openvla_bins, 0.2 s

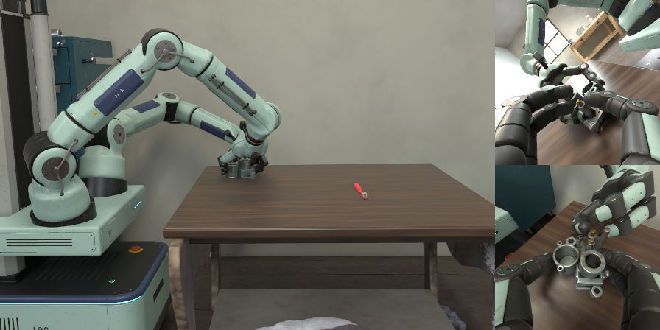R -29 10 1829, -28 51 81, 92 -10 38, 74, tips 0 -48 176, 15 45 178, -15 53 178. L -31 -32 1873, -9 22 -97, -74 64 21, 15, tips 0 21 159, 15 -16 160, -15 -17 161. Camera 863, -2 -98 -18

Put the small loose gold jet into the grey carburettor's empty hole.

128 128 128 128 128 128 100 128 128 128 128 128 128 128 128 128 128 128 128 128 128 128 22 128 128 128 128 128 128 128 128 128
